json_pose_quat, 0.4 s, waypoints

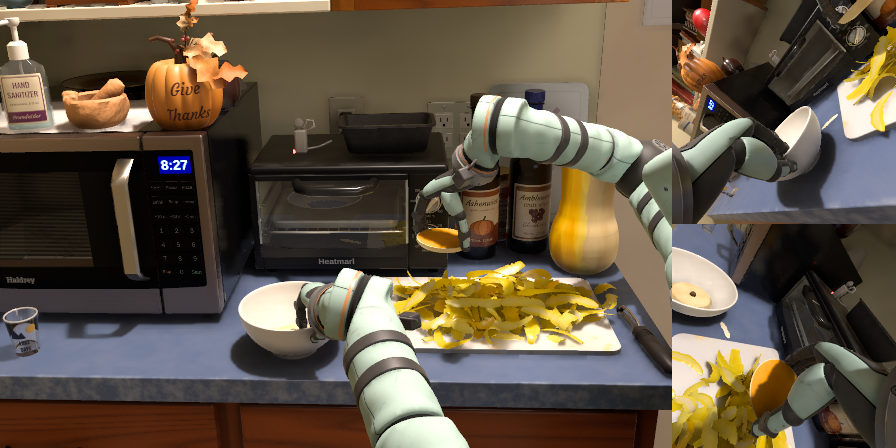R 407 -457 128, -3 2 -100, 72 -70 -4, 70, tips 12 -5 104, 18 78 105, 3 77 105. L 581 -290 58, 22 -38 -90, -45 78 -44, 1, tips 13 -36 104, 17 -49 105, 3 -50 106. Camera 461 574 541, 9 -93 -35, -100 -8 -4
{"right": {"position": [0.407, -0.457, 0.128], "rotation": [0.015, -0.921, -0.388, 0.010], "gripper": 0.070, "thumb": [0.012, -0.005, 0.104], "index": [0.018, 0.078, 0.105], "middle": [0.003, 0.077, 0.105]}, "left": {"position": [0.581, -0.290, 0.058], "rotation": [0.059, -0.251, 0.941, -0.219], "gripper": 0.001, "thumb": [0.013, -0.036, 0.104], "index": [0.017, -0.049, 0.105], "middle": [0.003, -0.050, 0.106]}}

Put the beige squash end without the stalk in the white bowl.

{"right": {"position": [0.525, -0.398, 0.127], "rotation": [0.016, -0.801, -0.598, 0.007], "gripper": 0.055, "thumb": [0.012, 0.007, 0.105], "index": [0.018, 0.073, 0.106], "middle": [0.003, 0.074, 0.105]}, "left": {"position": [0.581, -0.290, 0.057], "gripper": 0.000, "thumb": [0.013, -0.040, 0.103], "index": [0.018, -0.047, 0.105], "middle": [0.004, -0.047, 0.105]}}
